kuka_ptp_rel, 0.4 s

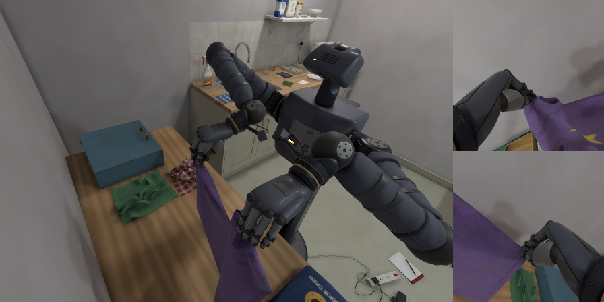R joints 131 23 -112 115 -119 84 -73, 559 -73 1254, 41 -10 -90, 88 -22 43, 0, tips 17 38 125, 22 52 126, 5 50 126, -13 47 122, -28 49 109. L joints 94 46 -61 102 51 -80 48, 638 211 1324, 42 -2 -91, -91 3 -42, 0, tips 14 -46 124, 23 -53 127, 3 -48 125, -13 -47 122, -27 -49 109. Torso joints 768. Base. Camera 832 346 1690, -53 -58 -62, -78 62 9

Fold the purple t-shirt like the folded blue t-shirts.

R: PTP_REL {A1 -0.76, A2 7.74, A3 -2.43, A4 -0.20, A5 -4.61, A6 -6.81, A7 -6.60}
L: PTP_REL {A1 0.95, A2 -6.62, A3 -1.79, A4 -1.58, A5 -4.94, A6 -4.10, A7 5.46}
